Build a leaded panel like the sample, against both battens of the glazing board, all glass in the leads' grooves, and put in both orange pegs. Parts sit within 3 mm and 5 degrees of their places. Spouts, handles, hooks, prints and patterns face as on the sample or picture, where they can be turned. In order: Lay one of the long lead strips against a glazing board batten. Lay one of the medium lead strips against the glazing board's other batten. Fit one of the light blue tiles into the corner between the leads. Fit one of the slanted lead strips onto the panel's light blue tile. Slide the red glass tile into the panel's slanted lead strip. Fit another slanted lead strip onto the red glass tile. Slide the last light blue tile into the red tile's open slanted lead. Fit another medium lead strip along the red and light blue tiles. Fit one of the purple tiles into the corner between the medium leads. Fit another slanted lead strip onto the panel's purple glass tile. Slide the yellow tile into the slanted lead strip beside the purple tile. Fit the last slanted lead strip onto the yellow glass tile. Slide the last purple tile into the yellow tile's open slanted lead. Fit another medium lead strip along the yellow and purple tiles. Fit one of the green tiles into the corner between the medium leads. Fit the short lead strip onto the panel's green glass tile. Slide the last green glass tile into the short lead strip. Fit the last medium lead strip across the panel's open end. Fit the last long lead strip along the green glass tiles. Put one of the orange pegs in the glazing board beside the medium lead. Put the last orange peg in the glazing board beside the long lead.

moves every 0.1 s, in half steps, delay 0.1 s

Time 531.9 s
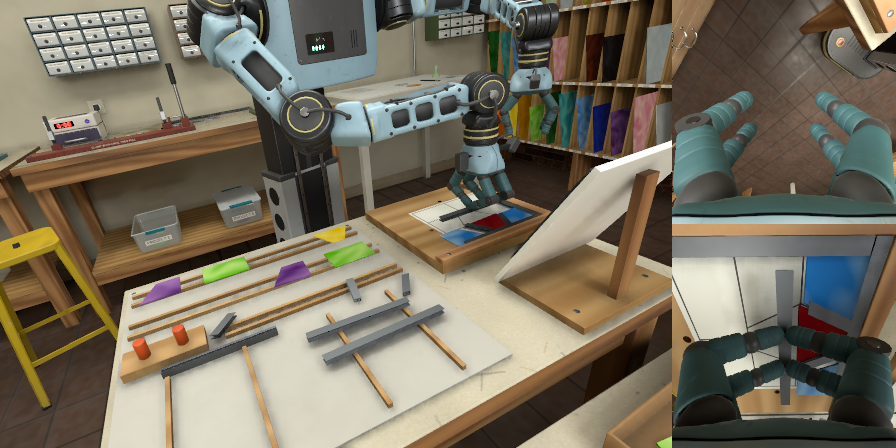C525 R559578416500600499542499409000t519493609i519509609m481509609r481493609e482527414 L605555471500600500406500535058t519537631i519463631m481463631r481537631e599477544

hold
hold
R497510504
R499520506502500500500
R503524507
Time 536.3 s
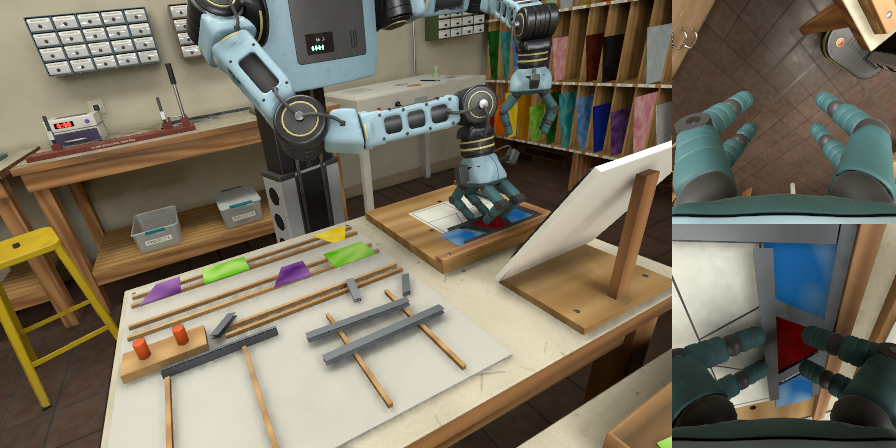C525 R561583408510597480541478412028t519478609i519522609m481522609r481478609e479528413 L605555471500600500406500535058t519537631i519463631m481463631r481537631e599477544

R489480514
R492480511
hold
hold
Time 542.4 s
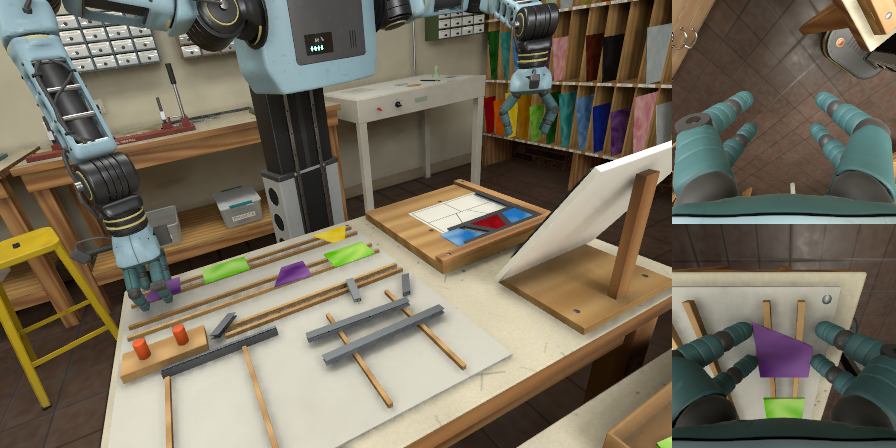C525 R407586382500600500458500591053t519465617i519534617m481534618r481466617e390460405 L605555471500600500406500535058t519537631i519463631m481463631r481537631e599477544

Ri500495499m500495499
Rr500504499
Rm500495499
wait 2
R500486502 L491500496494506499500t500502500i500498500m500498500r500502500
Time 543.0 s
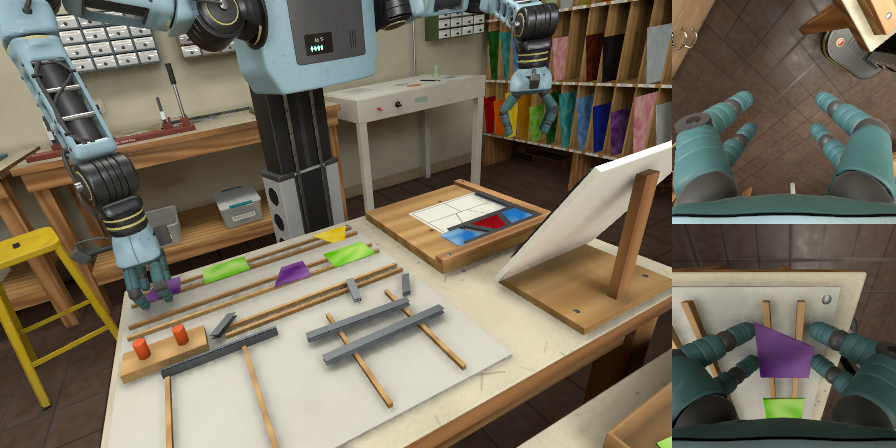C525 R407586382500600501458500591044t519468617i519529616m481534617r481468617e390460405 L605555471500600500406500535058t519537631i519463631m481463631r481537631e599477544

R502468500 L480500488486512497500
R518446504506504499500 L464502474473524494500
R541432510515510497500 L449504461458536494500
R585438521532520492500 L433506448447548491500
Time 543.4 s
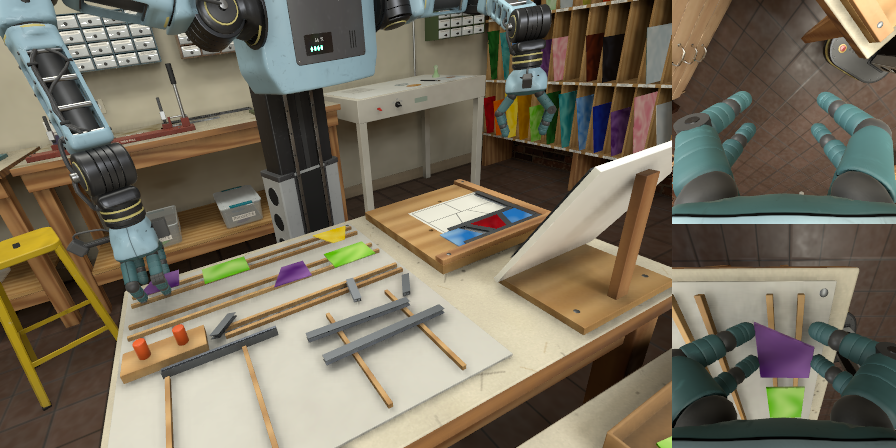C525 R408582382501600501458499591044t519468617i519529616m481534617r481468617e390457406 L602555468501600494408504540061t519539631i519462631m481461631r481538631e598478545

R623452529545528489500 L421506437437556489500
R652466533558534485500 L412506429431562490500
R664472536562538484500 L407506424427564489500
R668474536564540485500 L407506424425566489500
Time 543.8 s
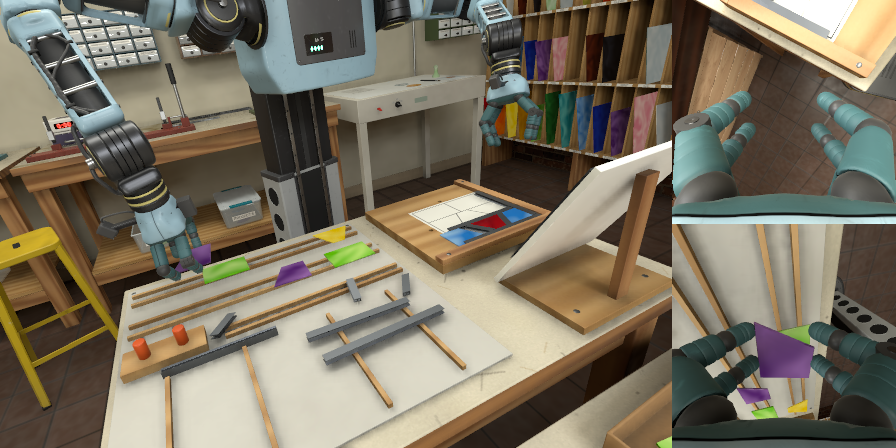C525 R427574386508597524472479594044t519468617i519529616m481534617r481468617e390458406 L589557457499591459426527562062t519539631i519461631m481461631r481538631e596480551

R670474537566540485500 L407506424423566488500
R670476539566540485500 L407508424423566488500
R670476539565540483500 L407508424423566488500
R670476539565540483500 L405510426425566489500
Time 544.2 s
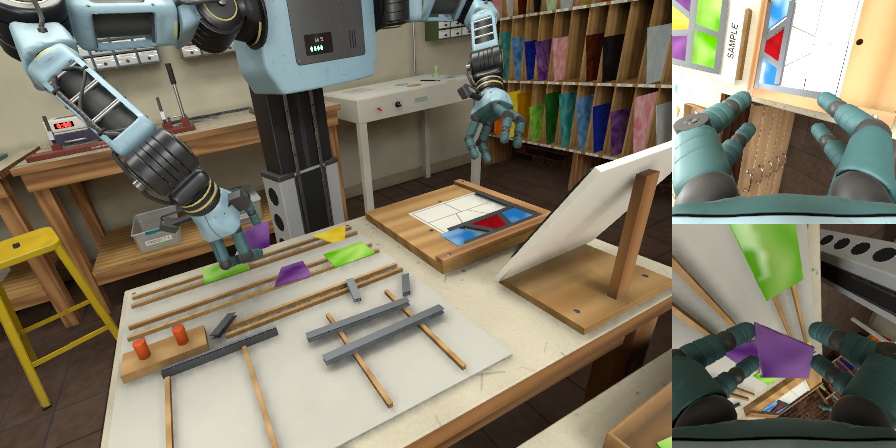C525 R451570391521584550488452587044t519468617i519529616m481534617r481468617e392475399 L577557445487572432449554567062t519539631i519461631m481461631r481538631e596483550

R670476539564540485500 L403510425425566489500
R667478542564540485500 L403510423425566489500
R667478542564542485500e567604483 L406510422425566489500
R667478542564542485500e572598488 L408510422425566489500
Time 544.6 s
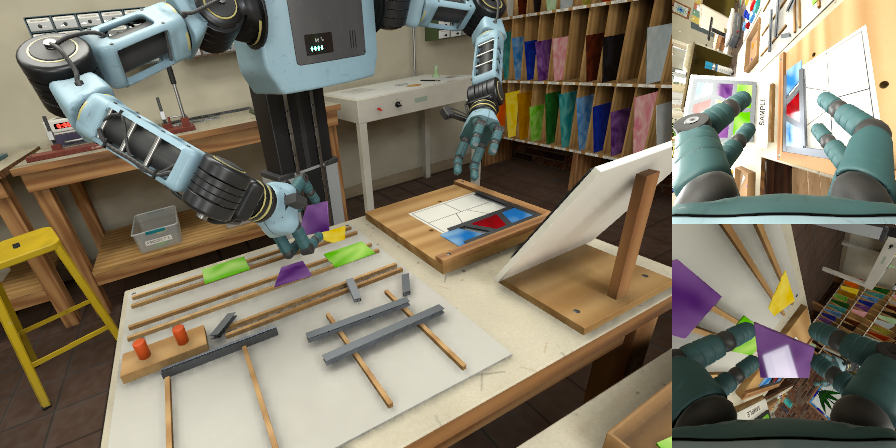C525 R482566398543557570500422563044t519468617i519529616m481534617r481468617e399495394 L560558430459538417478584550062t519539631i519461631m481461631r481538631e600492538

R667480542564542485500 L410508422427564489500e494566358
R667480542562542484500 L416506430433558488500
R661480543562540486500 L425504440443550490500
R644482544556538487500e570600539 L442502454456540493500e475532393
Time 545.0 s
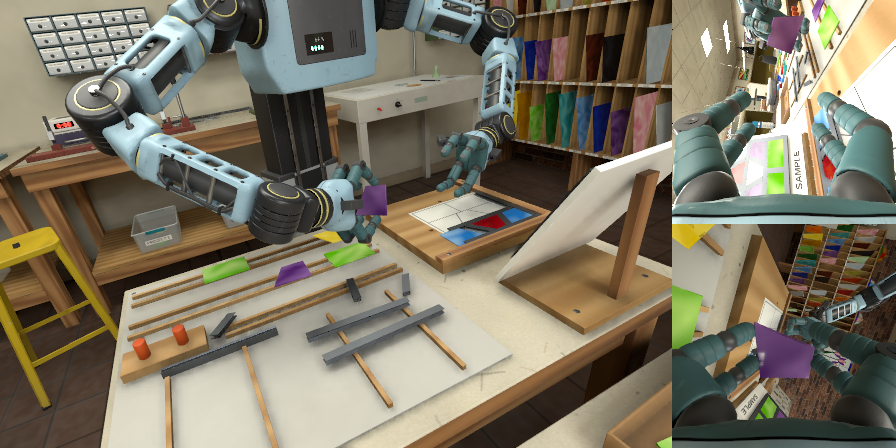C525 R509562404563527573504405531044t519468617i519529616m481534617r481468617e411510393 L546559418433510426495598518062t519539631i519461631m481461631r481538631e599503517

R623488546549534490500e559596553 L457500469468528496500e478518418
R592494541538528492500e543582558 L475498483480516496500
R562498535527520495500e530562553
R534500523e517540536
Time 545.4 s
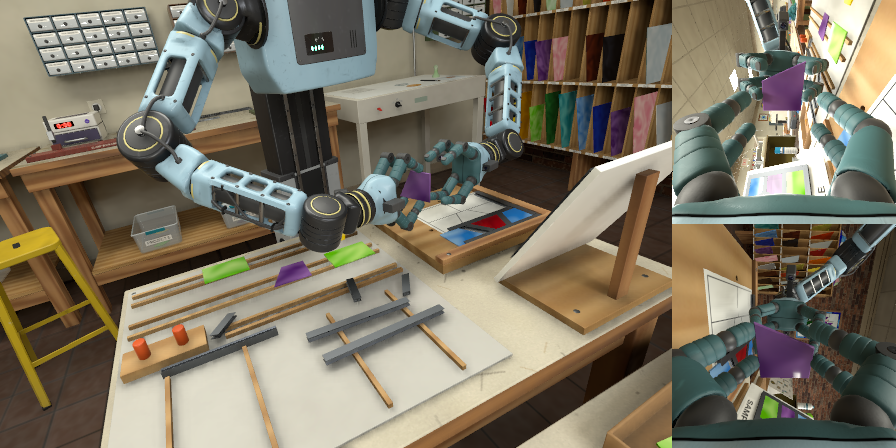C525 R527559410574506567501400507044t519468617i519529616m481534617r481468617e421525399 L539559413423500436499600501062t519539631i519461631m481461631r481538631e596507503

R518500514506508499500e508522520
L500500500
hold
hold
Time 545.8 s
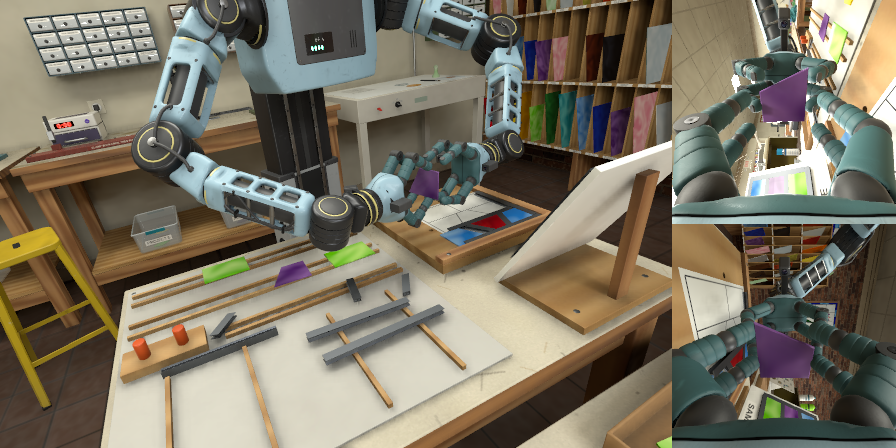C525 R532559412578501563500400501044t519468617i519529616m481534617r481468617e423530404 L539559413422500437500600500062t519539631i519461631m481461631r481538631e595507502

R498500502
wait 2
L501500504
R498500502
hold
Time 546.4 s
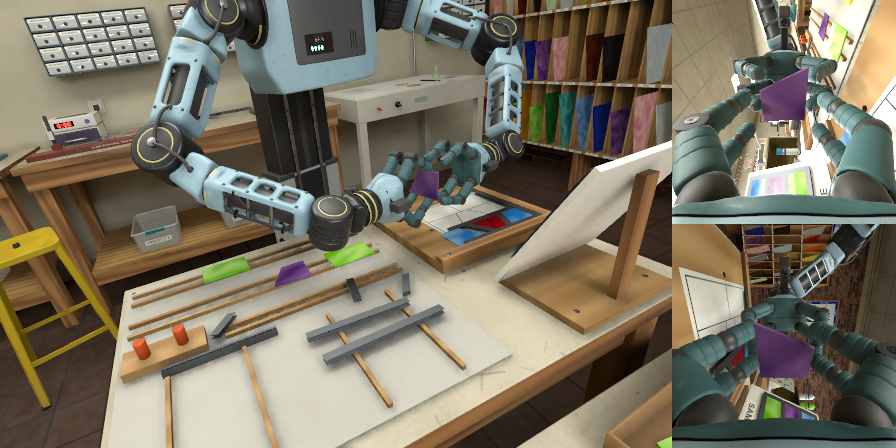C525 R532559412578501563500400501044t519468617i519529616m481534617r481468617e422530404 L539559413422500437500600500062t519539631i519461631m481461631r481538631e595507502

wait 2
L493498494502502502500
L486498489504502503500
L481498484503502505500
L477498481504500503500
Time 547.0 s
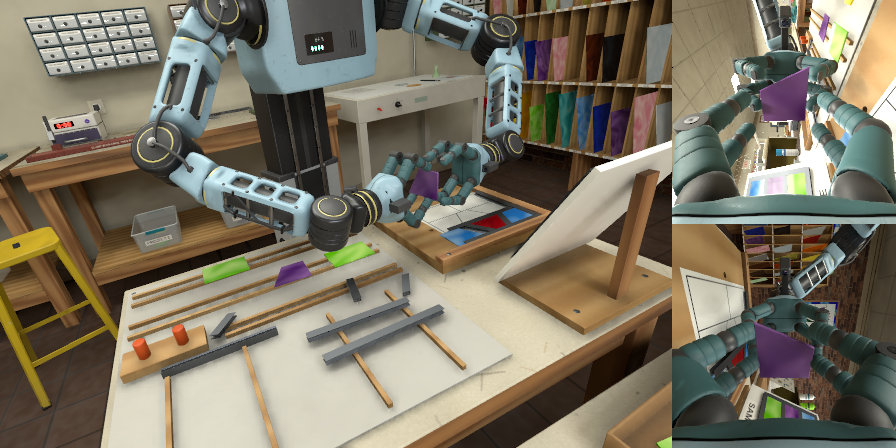C525 R531559412578501562500400501044t519468617i519529616m481534617r481468617e422530404 L539559413422500437499600500062t519539631i519461631m481461631r481538631e595507501

L477498483
L478498485
L486498491
hold
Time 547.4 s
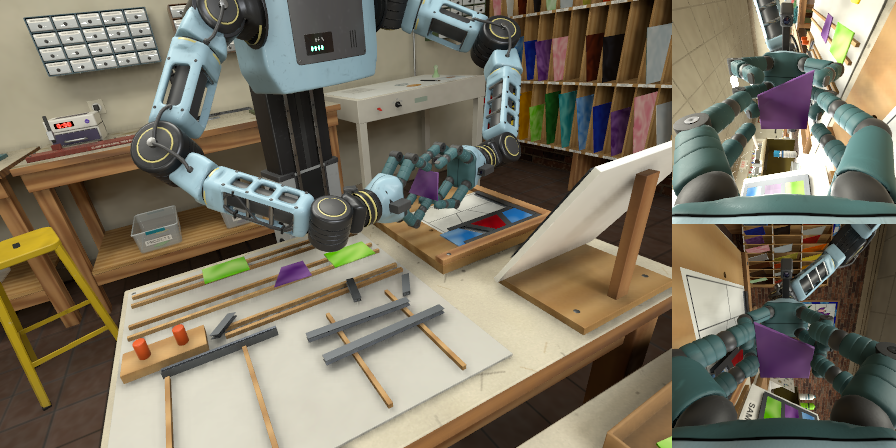C525 R531559412578501562500400501044t519468617i519529616m481534617r481468617e422530404 L535559409422500437498600502062t519539631i519461631m481461631r481538631e594508499

hold
hold
hold
Lt500495500i500505500m500505500r500495500
hold
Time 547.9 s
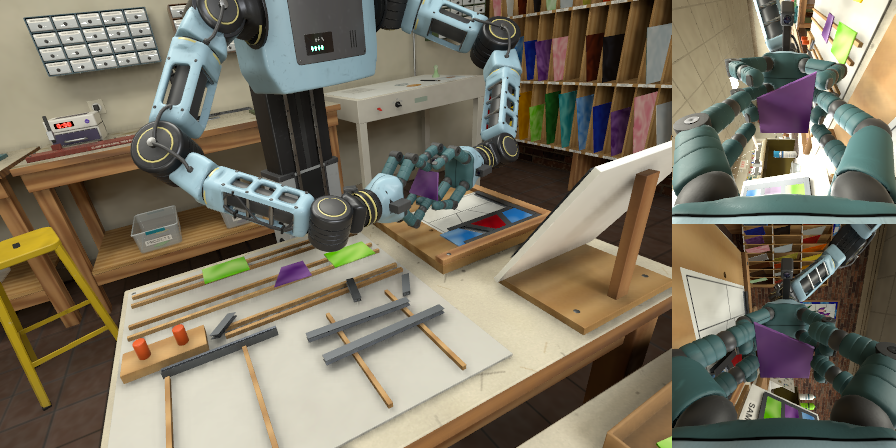C525 R531559412578501563500400501044t519468617i519529616m481534617r481468617e422530404 L534559409422500437498600502062t519539631i519461631m481461631r481538631e593508498

Lt500495500i500505500m500505500
Lt500495500i500505500m500505500r500495500
Lt500498500i500503500m500503500r500497499
Lt500496500i500506499m500506499r500493499
Lm500506499
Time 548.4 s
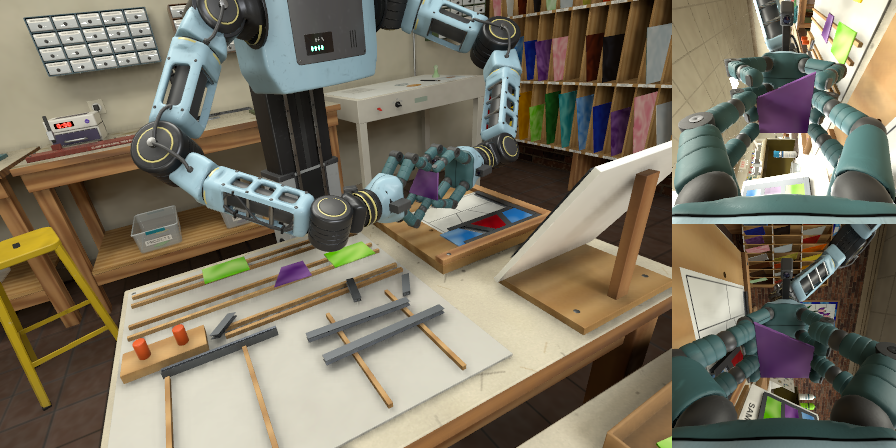C525 R531559412578501563500400501044t519468617i519529616m481534617r481468617e422530404 L534559409422500437498600502051t519534631i519466631m481466631r481534631e593508498

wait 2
Rm500497500r500502500
Rt500499500m500499500r500499500
Rt500496503i500504503m500503503r500497503
Rt500495505i500505505m500504505r500495505
Rt500496504i500505504
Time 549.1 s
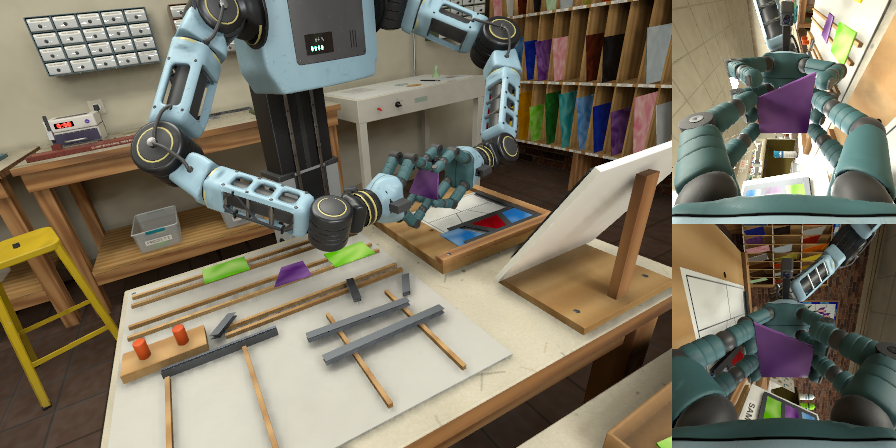C525 R531559412578501563500400501046t519467617i519529617m481535618r481467618e422530404 L534559409422500437498600502050t519533631i519467631m481467631r481533631e593508498

Rt500498502i500504503m500502501r500498502
Rt500498500i500504501r500499500
hold
R491498496i500503500r500499500 L505500507
R478498485r500499500 L517500516
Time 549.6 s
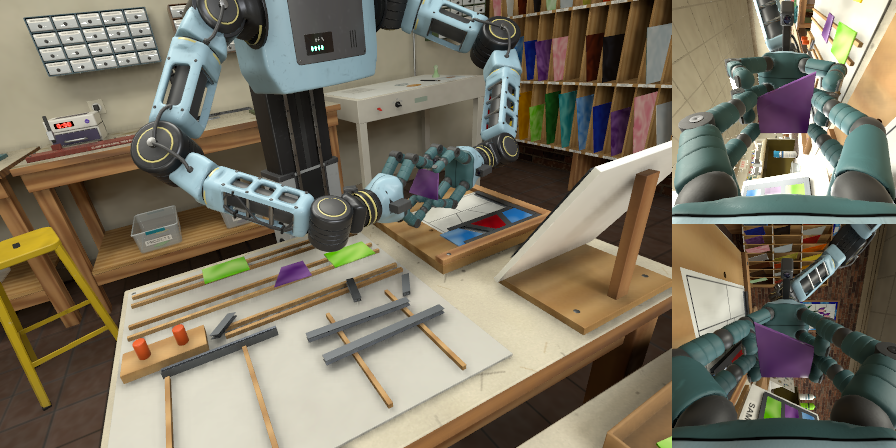C525 R531559412578501563500400501058t519462621i519536621m481538621r481463621e422530404 L534559409422500437498600502050t519533631i519467631m481467631r481533631e593508498

R462498468499502504500i500502500 L529500526506496499500
R450500447498504510500 L540500535519488496500
R447502430492510527500 L547500538537478491500
R454504415485520552500e448422453 L553502541554466486500
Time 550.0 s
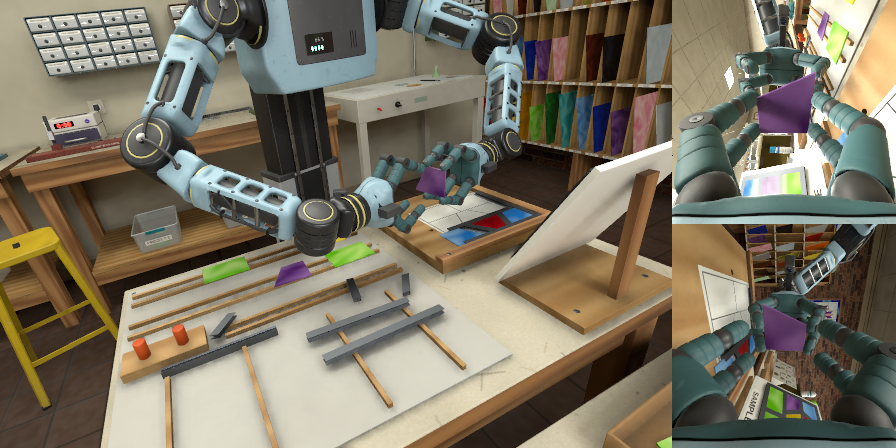C525 R526559406579504561504400501060t519462621i519538621m481538621r481462621e419528403 L539559412424504435499600508050t519533631i519467631m481467631r481533631e595507502

R465504409479528571500e451400441 L555504542567458483500
R473504403475534583500 L555504542575454483500
R477506401474536587500 L555502540577452481500
R480506400474538587500 L555504540579452481500
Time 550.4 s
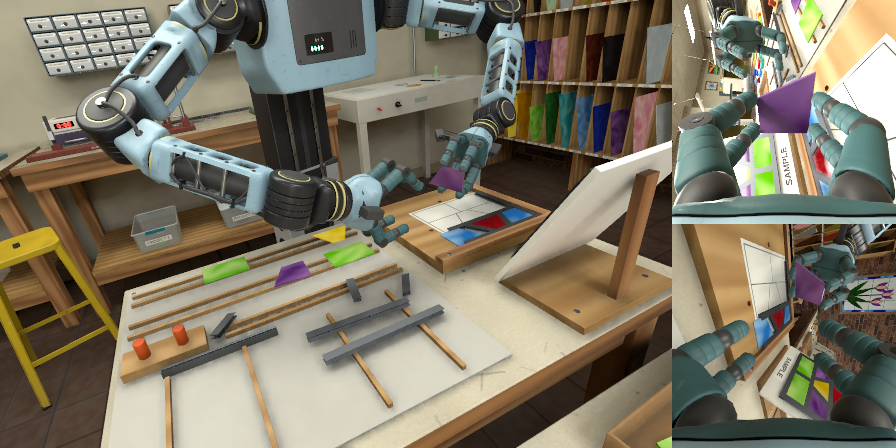C525 R520562392578540548541409508061t519462621i519538621m481538621r481462621e412515395 L548561418442536427502590543050t519533631i519467631m481467631r481533631e601495513

R482512407474540589500e509450467 L556506538579452481500e509384477
R487522416472540588500e552462457 L556508536580450480500e501388457
R492538429471540590500 L552512535580450480500e494414450
R496552442469540590500 L546518534582452478500e490446441
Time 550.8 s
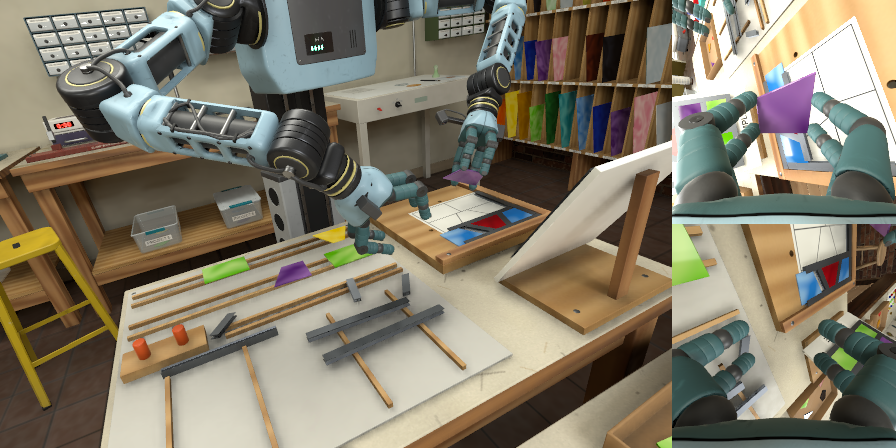C525 R517565378556578527580440507061t519462621i519538621m481538621r481462621e414504388 L558563423466570437493565576050t519533631i519467631m481467631r481533631e604479513

R500562461472538586500 L537528528582452480500e489484434
R503566476474534578500 L527536520582452480500e483516415
R502560490477528565500 L516540511577456483500e475528401
R502548498482520549500 L505542505568460485500
